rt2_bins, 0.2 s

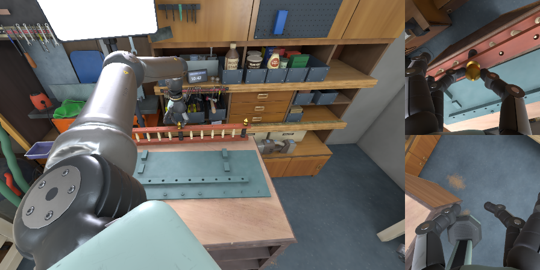R 533 -203 220, 43 -1 -90, -2 -100 0, 40, tips 0 -30 145, 23 102 129, 0 28 147, -23 103 129. L 501 680 135, 0 0 -100, 32 -95 0, 20, tips 0 21 144, 23 -76 146, 0 -17 146, -23 -78 145. Base. Head 48 42. Camera 112 65 704, 49 55 -67, 74 -67 0

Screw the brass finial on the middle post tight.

0 128 128 128 128 128 128 173 128 128 128 128 128 128 128 128 128 128 128 128 128 128 128 128 128 128 243 128 136 131 128 127 128 128 117 134 128 128 128 128 128 128 128 128
